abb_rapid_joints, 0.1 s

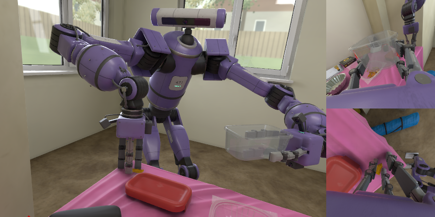R joints 82 96 -66 116 86 -69 -30, 504 -339 20, 0 -1 -100, -96 27 0, 19. L joints 90 47 -60 58 -10 61 -109, 721 -42 149, 0 -100 0, -100 0 -8, 74. Torso joints 319. Camera 1087 -468 356, -91 35 -23, 34 94 8
T_ROB_R: MoveAbsJ [82.0,95.8,-66.1,115.9,86.2,-69.0,-30.4], vmax, fine, tool0;
T_ROB_R: g_MoveTo 18.7;
T_ROB_L: MoveAbsJ [89.9,47.3,-60.3,58.3,-10.2,61.2,-108.7], vmax, fine, tool0;
T_ROB_L: g_MoveTo 73.8;
Set_torso [318.7];

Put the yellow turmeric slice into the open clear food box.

T_ROB_R: MoveAbsJ [82.8,96.3,-65.3,116.6,87.1,-70.2,-28.2], vmax, fine, tool0;
T_ROB_R: g_MoveTo 39.7;
T_ROB_L: MoveAbsJ [89.8,47.4,-60.2,58.4,-10.2,61.2,-108.8], vmax, fine, tool0;
T_ROB_L: g_MoveTo 62.0;
